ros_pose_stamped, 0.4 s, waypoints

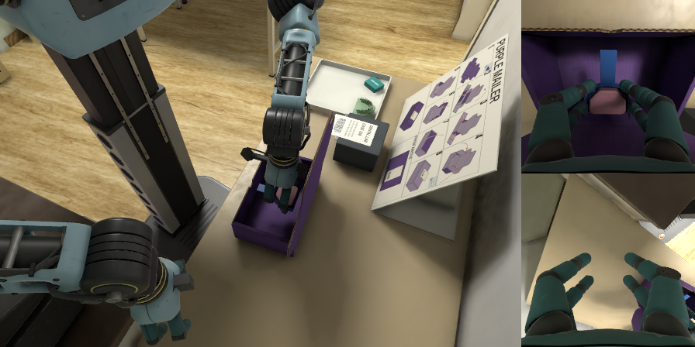R 420 -309 982, 0 0 -100, -70 71 0, 44, tips 19 -30 131, 19 30 131, -19 30 131, -19 -30 131. L 411 19 881, 0 0 -100, -26 97 0, 30, tips 19 22 130, 19 -24 130, -19 -39 131, -19 37 131. Base. Camera 626 -309 1535, -36 43 -83, 80 59 -5
right_pose: {position: {x: 0.4196, y: -0.3089, z: 0.9817}, orientation: {x: 0.381, y: -0.925, z: 0.001, w: 0.000}}
right_gripper: {position: 0.0437}
right_thumb: {thumb_x: 0.0187, thumb_y: -0.0302, thumb_z: 0.1306}
right_index: {index_x: 0.0186, index_y: 0.0297, index_z: 0.1309}
right_middle: {middle_x: -0.0186, middle_y: 0.0304, middle_z: 0.1309}
right_ring: {ring_x: -0.0186, ring_y: -0.0299, ring_z: 0.1307}
left_pose: {position: {x: 0.4108, y: 0.0188, z: 0.8811}, orientation: {x: 0.132, y: -0.991, z: 0.000, w: 0.001}}
left_gripper: {position: 0.0300}
left_thumb: {thumb_x: 0.0187, thumb_y: 0.0225, thumb_z: 0.1299}
left_index: {index_x: 0.0186, index_y: -0.0237, index_z: 0.1300}
left_middle: {middle_x: -0.0186, middle_y: -0.0389, middle_z: 0.1310}
left_ring: {ring_x: -0.0186, ring_y: 0.0375, ring_z: 0.1309}
base: {forward: 0.0000, left: 0.0000, turn_left: 0.000}

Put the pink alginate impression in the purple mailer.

right_pose: {position: {x: 0.4198, y: -0.3090, z: 0.9813}, orientation: {x: 0.378, y: -0.926, z: 0.001, w: 0.003}}
right_index: {index_x: 0.0186, index_y: 0.0303, index_z: 0.1308}
right_middle: {middle_x: -0.0186, middle_y: 0.0303, middle_z: 0.1310}
right_ring: {ring_x: -0.0186, ring_y: -0.0293, ring_z: 0.1302}
left_pose: {position: {x: 0.4223, y: 0.0214, z: 0.8275}, orientation: {x: 0.126, y: -0.992, z: 0.001, w: 0.002}}
left_gripper: {position: 0.0146}
left_thumb: {thumb_x: 0.0182, thumb_y: 0.0163, thumb_z: 0.1285}
left_index: {index_x: 0.0186, index_y: -0.0106, index_z: 0.1259}
left_middle: {middle_x: -0.0186, middle_y: -0.0192, middle_z: 0.1283}
left_ring: {ring_x: -0.0186, ring_y: 0.0172, ring_z: 0.1271}
